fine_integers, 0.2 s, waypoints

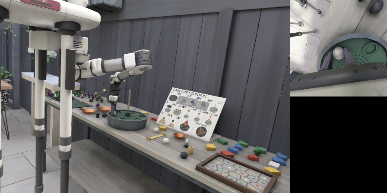R 535 34 81, 0 1 -100, 79 61 0, 34. Base. Camera -300 -1004 446, 73 67 -17, 69 -72 11
53455,3353,8146,-13787,-28197,-70,3427,0,0,0

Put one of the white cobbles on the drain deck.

53479,3366,7894,-13812,-28202,-63,2428,-51,10,-2
